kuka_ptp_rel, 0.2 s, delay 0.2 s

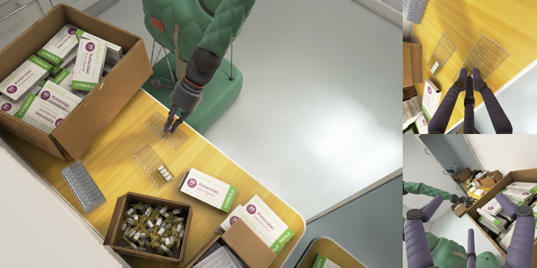R joints 17 2 22 110 71 75 44, 466 -99 317, 24 97 -7, 97 -24 -3, 102. L joints 24 -15 67 94 -6 -9 125, 502 315 23, 63 0 -77, -39 -87 -32, 13. Torso joints 49. Camera 830 632 884, -39 -24 -89, -64 76 8

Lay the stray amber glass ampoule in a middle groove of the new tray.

R: GRIP(102.0)
L: PTP_REL {A1 0.23, A2 0.52, A3 -0.51, A4 0.20, A5 -2.21, A6 -0.11, A7 1.64}
L: GRIP(23.3)
